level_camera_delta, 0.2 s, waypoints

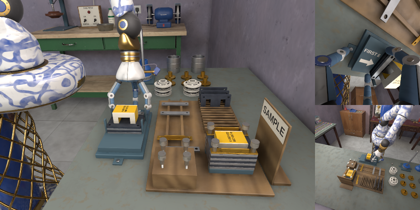R -94 318 586, -3 97 -25, -9 -25 -96, 96, tips 0 -56 147, 49 28 147, -48 28 147. Base. Camera 355, -2 47 88, 100 3 0

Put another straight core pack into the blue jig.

R499499494500501500501t500500500i500500500m499501500 B500500500
